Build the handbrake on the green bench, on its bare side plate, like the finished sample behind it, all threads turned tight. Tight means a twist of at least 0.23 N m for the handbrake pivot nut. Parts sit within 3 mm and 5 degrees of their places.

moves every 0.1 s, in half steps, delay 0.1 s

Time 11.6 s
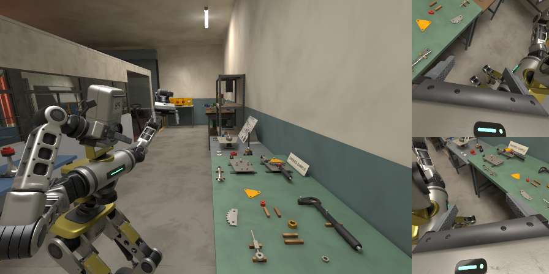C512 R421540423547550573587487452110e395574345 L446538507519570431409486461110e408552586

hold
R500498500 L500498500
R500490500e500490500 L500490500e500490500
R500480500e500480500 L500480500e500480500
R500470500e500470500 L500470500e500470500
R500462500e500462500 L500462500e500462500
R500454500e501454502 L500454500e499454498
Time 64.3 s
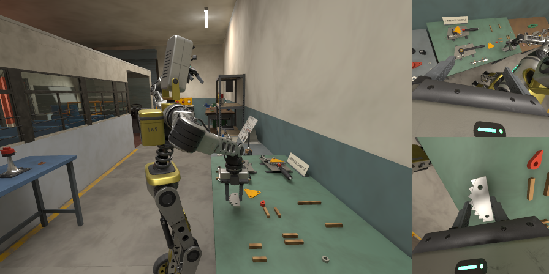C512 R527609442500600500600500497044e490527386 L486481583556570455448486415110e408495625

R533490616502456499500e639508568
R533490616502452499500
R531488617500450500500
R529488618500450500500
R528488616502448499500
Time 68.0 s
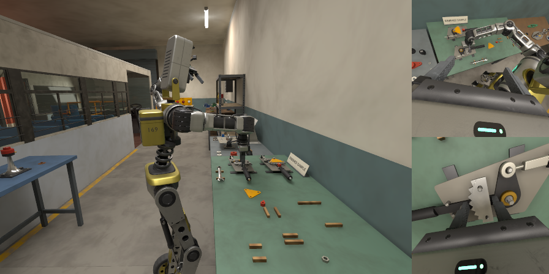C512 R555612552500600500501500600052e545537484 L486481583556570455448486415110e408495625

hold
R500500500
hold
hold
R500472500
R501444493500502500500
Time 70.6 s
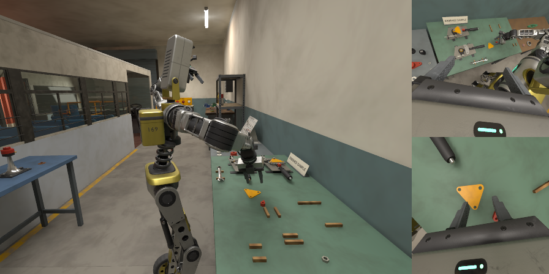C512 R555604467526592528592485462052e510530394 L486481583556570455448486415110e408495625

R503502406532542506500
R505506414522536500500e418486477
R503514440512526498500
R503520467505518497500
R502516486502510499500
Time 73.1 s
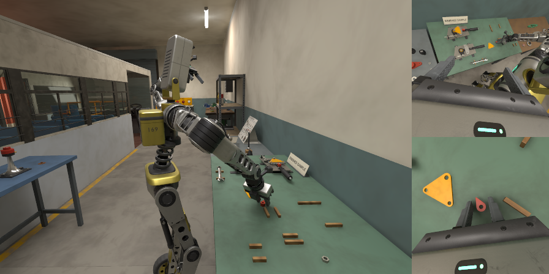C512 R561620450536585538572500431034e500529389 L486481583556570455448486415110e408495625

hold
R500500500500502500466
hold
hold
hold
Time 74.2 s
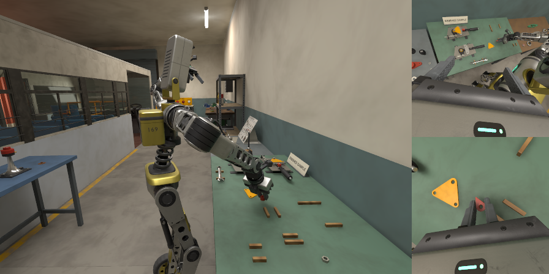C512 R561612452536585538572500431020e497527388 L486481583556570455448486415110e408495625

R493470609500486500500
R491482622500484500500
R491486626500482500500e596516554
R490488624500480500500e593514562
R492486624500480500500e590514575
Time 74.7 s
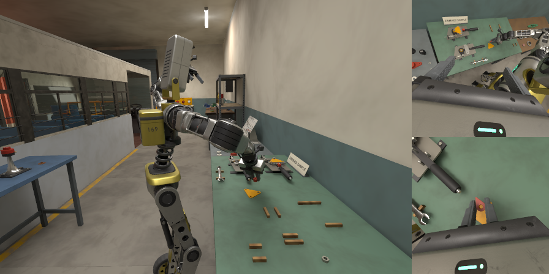C512 R559605484530585543582500443020e514531397 L486481583556570455448487415110e408494625

R490488624502480499500e586510584
R490486624502480499500
R489488623500480500500
R489486623500480500500
R489488623500482500500e551504607
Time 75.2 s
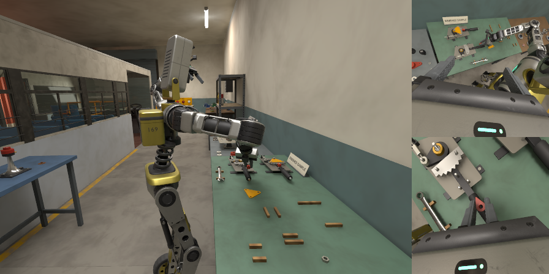C512 R557601518522585548591500459020e538534420 L486481583556570455448486415110e408495625

R491490613500484500500e539500601
R493498596502488499500e525502588
R495516561502492499500
R497530529501494502500
R499522507
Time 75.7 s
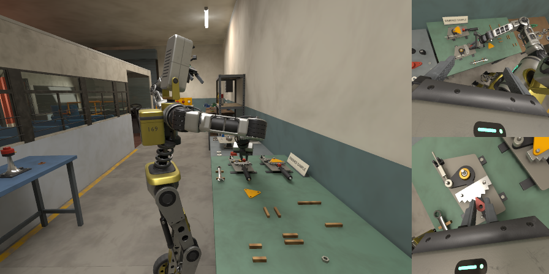C512 R555602543516585550596500470020e547535445 L486481584556570455448486415110e408494625

R500506500
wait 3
R500500500
R500502500
R498508501
R498516501501502497500
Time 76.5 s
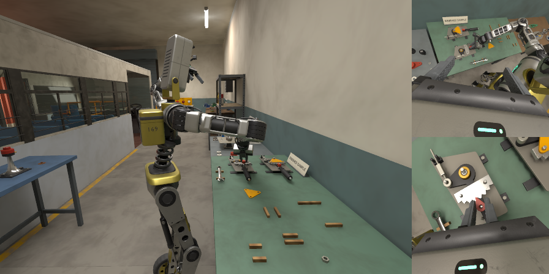C512 R555604543515585550596500471020e547537446 L486481583556570455448486415110e408494625

R500518500
R500518500
R500520500
R500522500
R500514500
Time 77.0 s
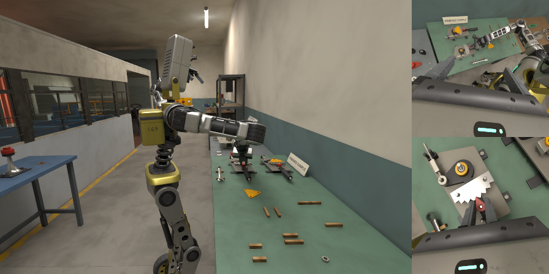C512 R555610543516585551595499470020e547540447 L486481583556570455448486415110e408494625

hold
hold
R500504500498500501513
hold
hold
hold
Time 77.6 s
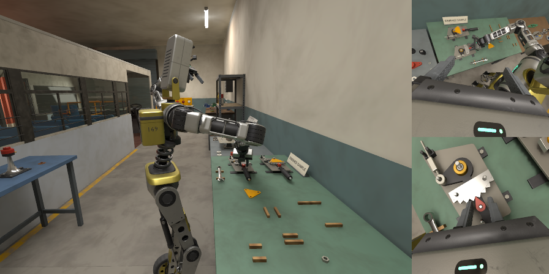C512 R555611543516585550595499470033e547541447 L486481583556570455448486415110e408495625

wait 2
R499472498
R498444492500504500500
R500440464500518500500
R497454434497536499500e492478446
R499478415496552497500e488490446
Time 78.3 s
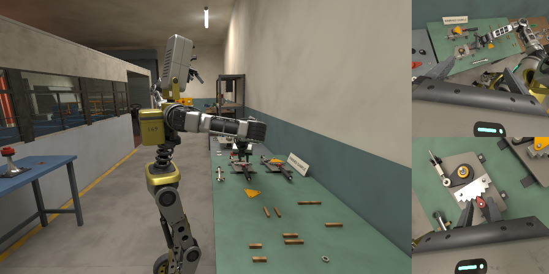C512 R555602540519585549594500465033e547537443 L486481584556570455448486415110e408494625

R499500411497562499500e485504454
R497510411497566504500
R495514412499566507500
R494512415505566509500
R493512416507566510500
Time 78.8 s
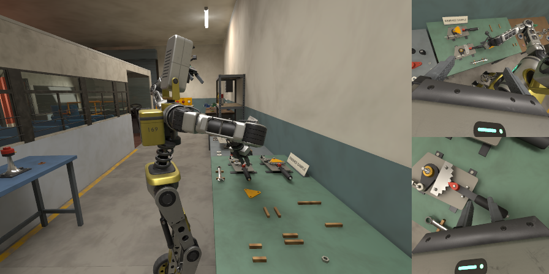C512 R554601516540586530560500420033e542538430 L486481583556570455448486415110e408495625

R494512418505566509500
R494512418504566507500e481506472
R494510418498564501500
R491510417493564499500
R491510417490562498500
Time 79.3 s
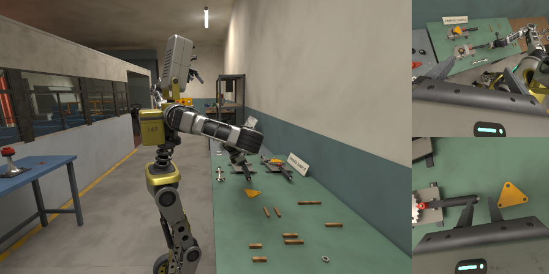C512 R551603493547588506502506400033e536542420 L486481583556570455448486415110e408495625

R491510421492556497500
R492518441495542498500
R495524464496528502500
R498518483498514501500
hold
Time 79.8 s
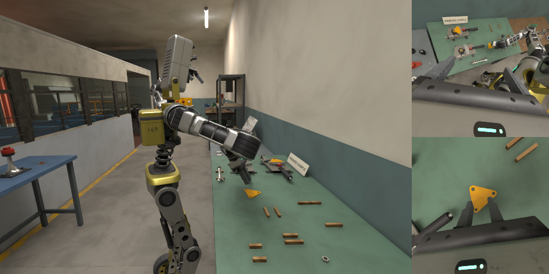C512 R549608475544587479457500410033e533545417 L486481583556570455448486415110e408495625

hold
hold
hold
R511520494500500500540
R521538489500498500540
R520542487501498502540e495500494
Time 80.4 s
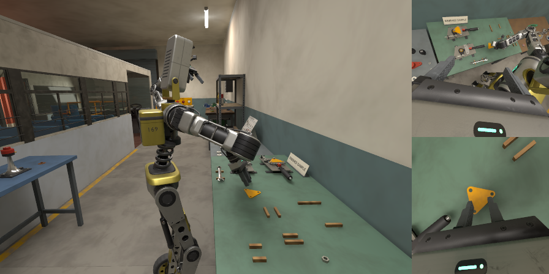C512 R550610474544587478456500410038e532546416 L486481583556570455448486415110e408495625

R518536491501500502528
R516530492500500500500
R512526494
R507516496
hold
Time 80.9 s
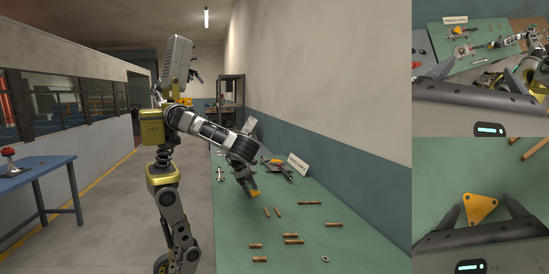C512 R555620472544587479456500410097e531547415 L486481583556570455448486415110e408495625

R500500500
hold
R500500500500500500460
R500500500500500500460
R500500500500500500460
R500500500500500500490
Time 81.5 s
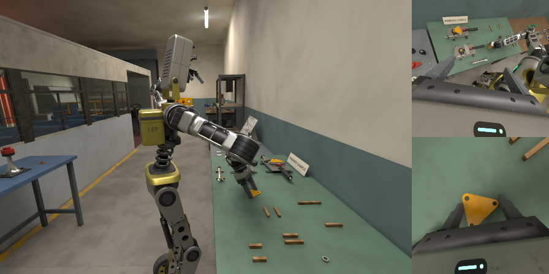C512 R555620471544587479457500410078e531547415 L486481583556570455448486415110e408495625

R500500500500500500490
R500500500500500500490
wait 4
R501472502
R501446511500498500500
R501440542500486500500
R504448577500474500500
R506464603500462500500e542496564
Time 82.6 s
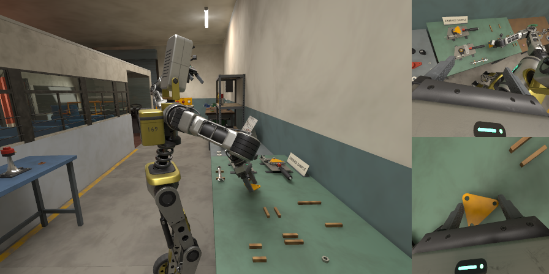C512 R555612475544588481461500408078e533545416 L486481583556570455448486415110e408494625

R506480616500452500500e541498571
R506484621500444500500e534498570
R504484622502438499500e527494565
R504484622502436499500e523490562
R503484620500436500500e520488561
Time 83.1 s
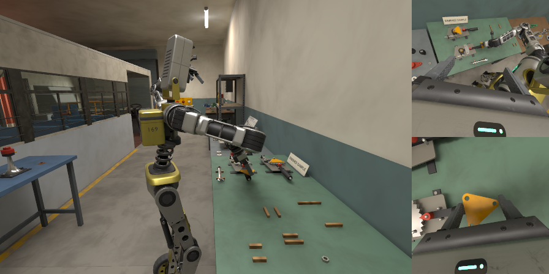C512 R557605507548588503507500400078e543544435 L486481583556570455448486415110e408494625

R502484621500436500500e517486563
R500484622503438501500e513486565
R501484619503440501500e510486567
R500486617502444499500e506488569
R500490606502454499500e502492569
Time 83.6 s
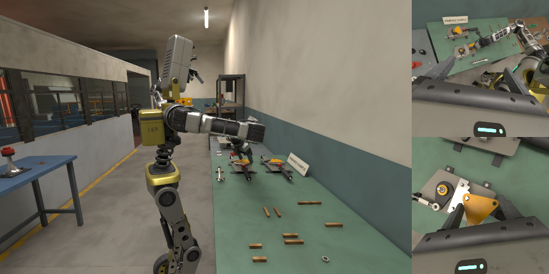C512 R558601540538588529562500422078e548540453 L486481583556570455448486415110e408495625

R500500588502464499500e498496562
R502514555501474502500e496506540
R501526524501484502500
R501522506
R500508500500498500500
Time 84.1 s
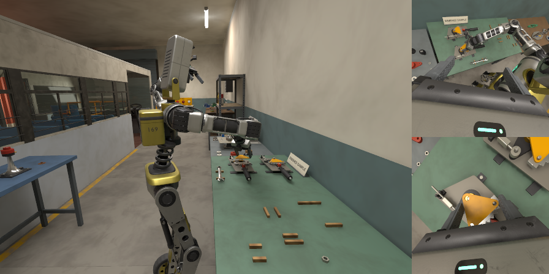C512 R558603560527588540583500445078e548540467 L486481584556570455448486415110e408495625

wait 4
R499500498
hold
hold
hold
R499508498
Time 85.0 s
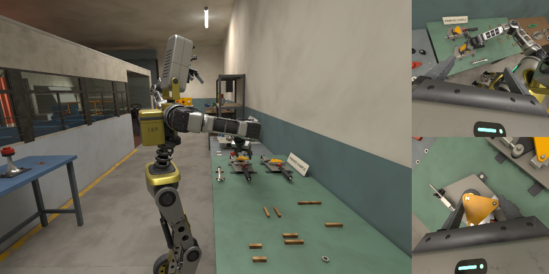C512 R558604560526588540584500445078e548541467 L486481583556570455448486415110e408495625

R499516498
R500516500
R500514500
R498516501
R498518501
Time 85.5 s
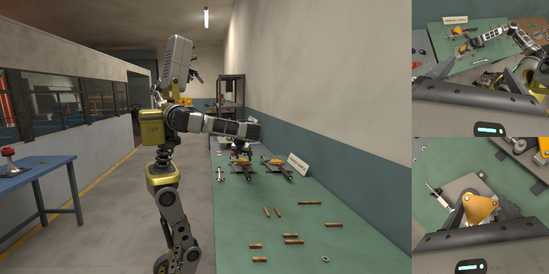C512 R558607560526588540584500445078e547543467 L486481583556570455448486415110e408495625

hold
hold
R499504498500500500510
R499504498500500500508
hold
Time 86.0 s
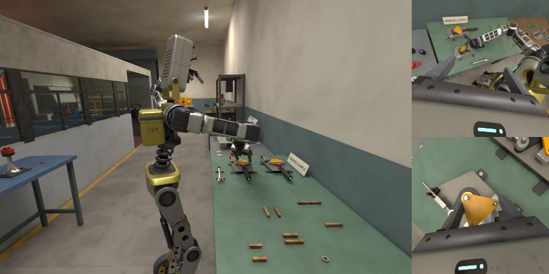C512 R558609560527587541584500446088e547544467 L486481583556570455448486415110e408495625

hold
hold
hold
R501476497
R501448497
R501428502
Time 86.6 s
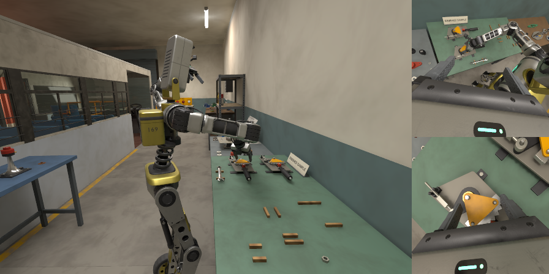C512 R558606559527587541584500445086e547543467 L486481583556570455448486415110e408495625

R498426501
R500438500
R502458499e504472498
R500478500
hold
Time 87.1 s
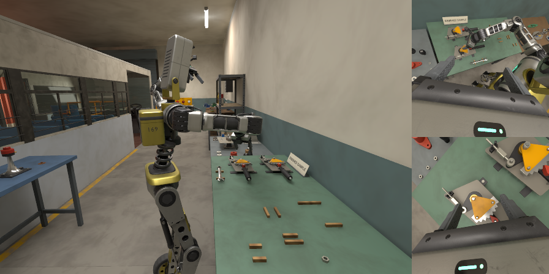C512 R558590559527587541584500445086e549534466 L486481583556570455448486415110e408494625

R500500500
hold
B501500501
B510500510
B523500523
B532501532
R505504504 B529501529
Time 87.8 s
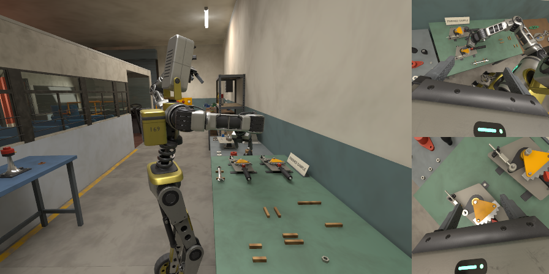C512 R560589564526587542586500448086e554534471 L487480586557570457451487414110e409494625

R499500503 B516500516
hold
hold
R501498497
hold
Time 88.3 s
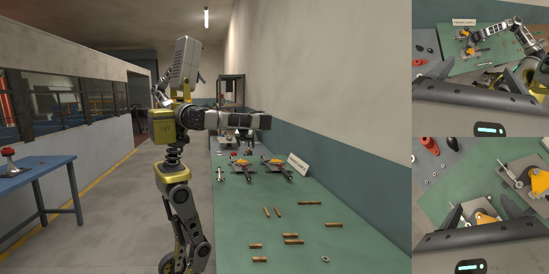C512 R564589574523587543588500453086e564534480 L490480591560570460456487411110e410494626

hold
hold
hold
hold
R505502470498500501460
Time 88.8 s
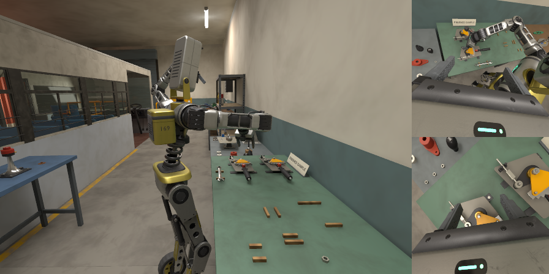C512 R565590574523587543588500453086e564534480 L491481591559570460456486411110e410494626

R507504436498498501460
R511508409496496502460
R514510392494498501500
R515510382493498499500
R516510379491498496500e486486390
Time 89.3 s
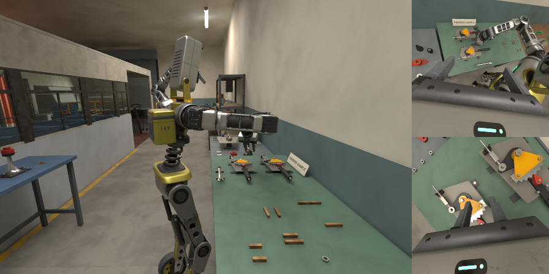C512 R567591552522589540589499454040e564533462 L491481591559570460456486411110e410495626

R517510376489500492500e477484395
R519510375487502489500e468490399
R521510375484504486500e462492405
R521510375482504482500e456490410
R521508375478504480500
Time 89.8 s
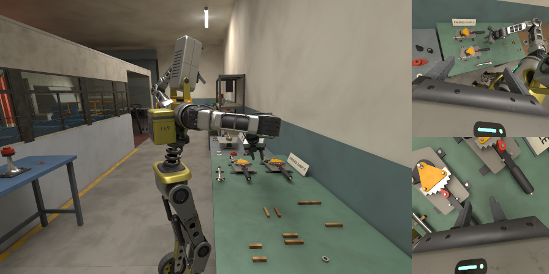C512 R572594517531590529588484454040e557531433 L491481591559570460456486411110e410495626

R523508374476506479500
R520510373475504486500
R518510374476500492500
R518510374478498496500
R516510375479498498500
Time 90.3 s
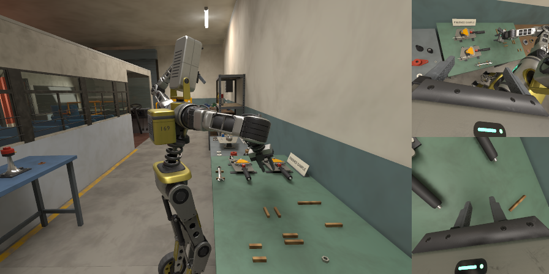C512 R577596482544589509583463459040e540529411 L491481591559570460456486411110e410495626

R516508375477498499500
R516508375478498500500
R516510375481496503500
R514510375485494510500e430496469
R512510379492492520500e439498478
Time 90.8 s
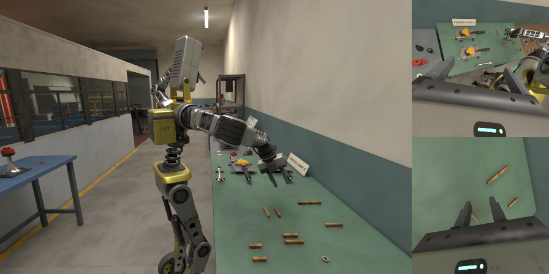C512 R580599451543590494584457468040e517527397 L491481591559570460456486411110e410495626

R510510380499492528500e457498486
R508512381503490532500e474500493
R507512382506490533500
R509510383507492530500
R511510382507492526500
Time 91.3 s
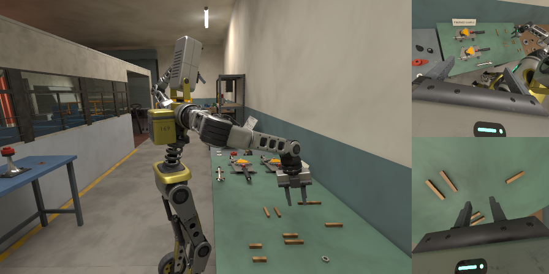C512 R582602414517599497595483475040e507527394 L491481591559570460456486411110e410495626

R511510382504492521500
R511508382501494515500
R512508388499496512500
R510510402498496505500
R509518430496496502500
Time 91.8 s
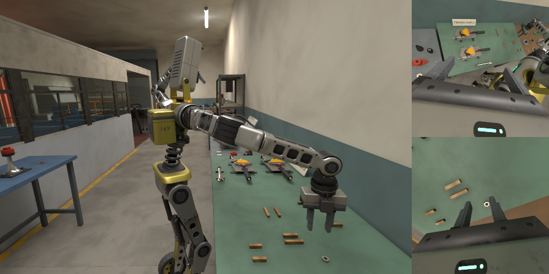C512 R585604383501600502598500480040e516527397 L491481591559570460456486411110e410495626

R505522457
R503516480
R501506493
hold
hold
hold
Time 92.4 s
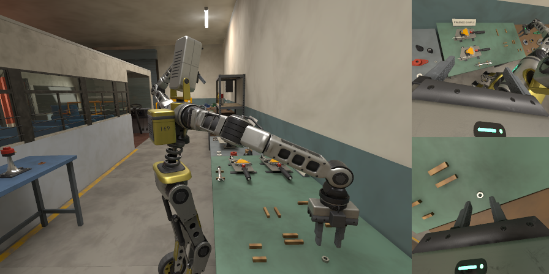C512 R585608374500600500598500482040e523528400 L491481591559570460456486411110e410495626

R499512498500492500490
R499524498500486500500
R499534498498484501500
R500538500498484501500
R500536500500488500500
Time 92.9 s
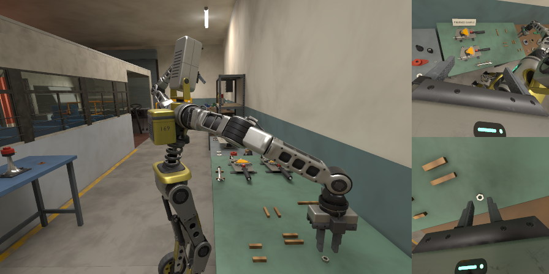C512 R585614374500600500600500492030e525529401 L491481591559570460456486411110e410495626

R500532500
R499526498
R500522500
R500514500
hold
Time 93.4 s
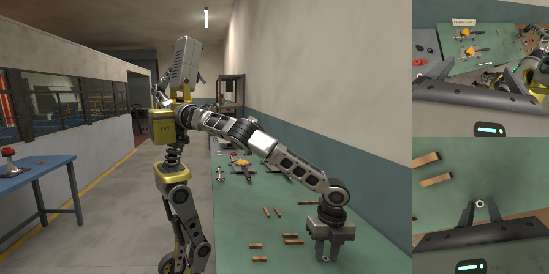C512 R585621374500600500600500495030e529531403 L491481591559570460456486411110e410495626

hold
hold
R500500500500500500470
hold
hold
hold
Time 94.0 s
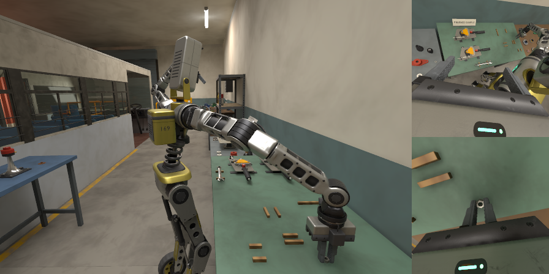C512 R585621374500600500600500495016e529532404 L491481591559570460456486411110e410495626

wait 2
R499470503
R497444513500498500500
R492444545500490500500
R485458580501480502500
R483474601500474500500e451496478 Le501500502
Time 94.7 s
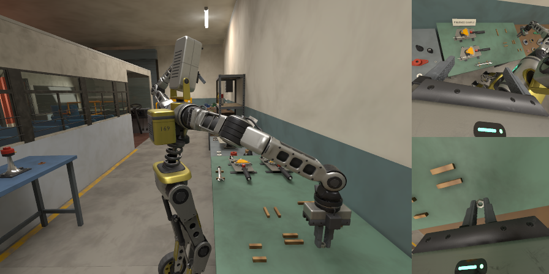C512 R584611381500600500600500501016e522528400 L490481591559570460456486411110e410495626

R480486614500468500500e463502485
R479492621501464502500e480500492
R478496619501462502500
R480496618503460501500
R478494619503458501500
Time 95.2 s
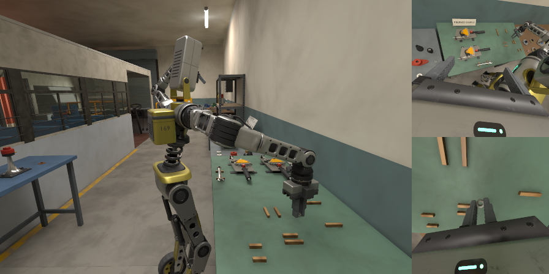C512 R579608412500600499594500533016e514527396 L491481591559570460456486411110e410495626

R478494619501458502500
R479494617500456500500
R479494617500454500500
R479494617501452502500
R480494618501452502500
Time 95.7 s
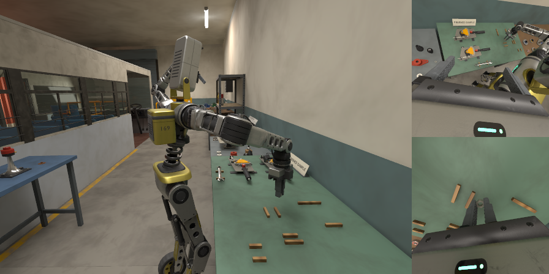C512 R575606442500600499575500566016e522527399 L491481591559570460456486411110e410495626

R479494617501450502500
R479492617502450499500e570504549
R479492617502452499500e575498563
R480492618500452500500e574500570
R479494617501450502500e572506582
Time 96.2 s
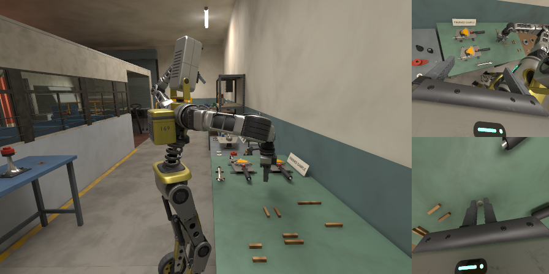C512 R569604478500600499533500595016e541529412 L491481591559570460456486411110e410495626

R479496617501450502500e567504591
R479494617502452499500
R480492618502454499500
R479494617500454500500
R479494617500454500500
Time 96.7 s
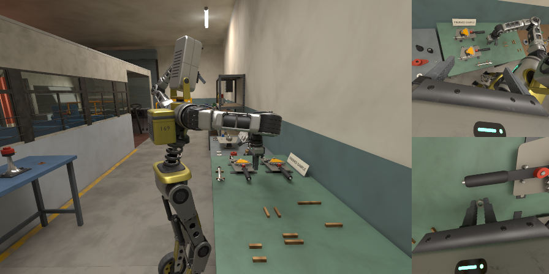C512 R564603510500600500487500599016e559530438 L491481591559570460456486411110e410495626

R479492617503456501500
R478492619503460501500e513498613
R478494619500462500500
R479494617500462500500
R480494614502464499500
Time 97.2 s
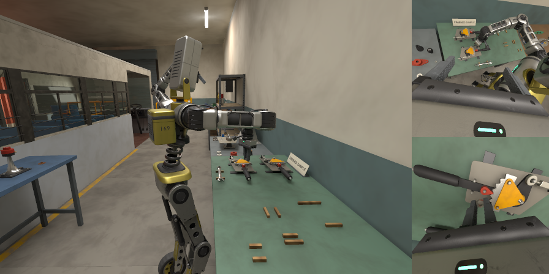C512 R558601543499600499449500586016e565531470 L491481591559570460456487411110e410495626

R482498604502470499500
R483504590502476499500
R490518559502482499500
R495530530502488499500
R500522509
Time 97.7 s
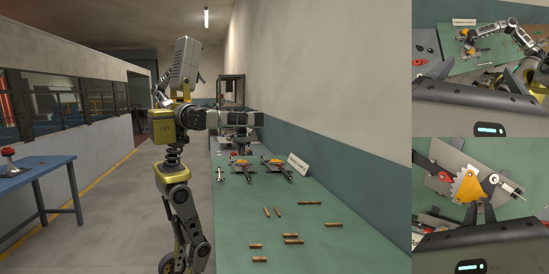C512 R555603566500600500430500571016e559533495 L491481592559570460456486411110e410495626

R501508502
hold
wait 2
R502508499
R502514499
R500516500
